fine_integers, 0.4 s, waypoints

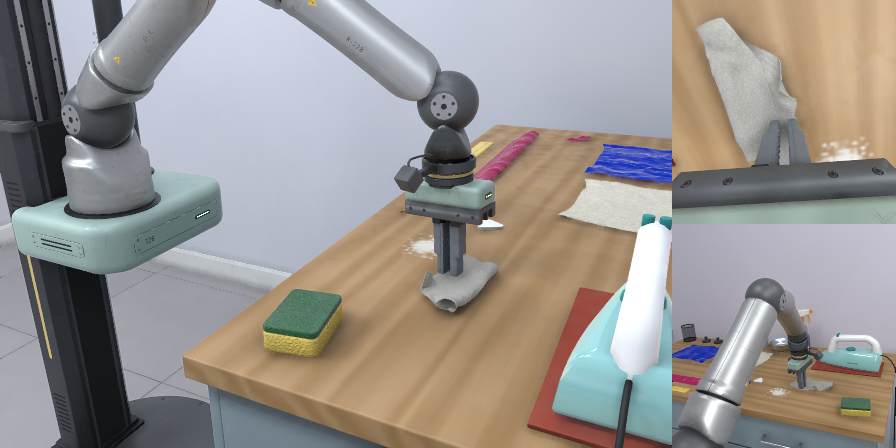R 659 26 14, 6 -1 -100, -98 18 -6, 9. Camera 897 -728 379, -45 82 -36, 88 48 -2
65888,2569,1403,-19895,23759,-735,893

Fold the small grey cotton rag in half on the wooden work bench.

65036,-303,1003,-19935,23819,-562,2292
